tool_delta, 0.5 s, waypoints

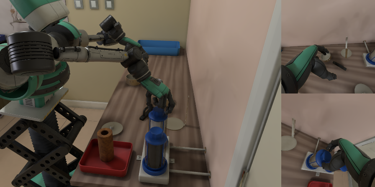R 71 453 701, 0 100 0, 94 0 -34, 51, tips 15 14 124, 24 79 125, 6 80 125, -10 40 65, -22 40 58. L -22 383 983, 11 94 -32, -94 0 -34, 84, tips 15 3 124, 23 -96 126, 7 -96 126, -10 -40 66, -21 -39 59. Base. Camera 656, 0 48 88, 100 0 0

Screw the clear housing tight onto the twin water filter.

R499500501500500395501t500500500i500500500m500500500r500500501l501499502 L500500500500500500501i500500500m500499500r500500500l500500500 B500500500
